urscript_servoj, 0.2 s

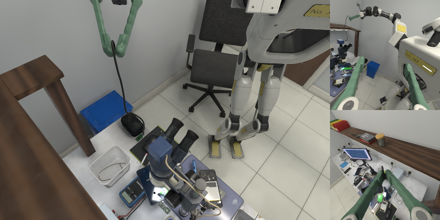R joints 44 134 -32 94 -15 32 -61, 512 -728 690, 82 0 -57, 0 -100 0, 4. L joints 93 35 -41 104 -64 53 -105, 416 48 634, -50 -85 -16, -87 48 12, 124. Torso joints 515. Camera 857 -642 960, -59 5 -81, 0 100 5
servoj([0.7612, 2.3407, -0.5625, 1.6431, -0.2613, 0.5551, -1.0646]) # right
rq_move(247) # right
servoj([1.6273, 0.6164, -0.7134, 1.8199, -1.1113, 0.9208, -1.8352]) # left
rq_move(0) # left
set_torso([0.515])

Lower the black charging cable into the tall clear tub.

servoj([0.7949, 2.3124, -0.6445, 1.6868, -0.2746, 0.3865, -1.0410]) # right
rq_move(254) # right
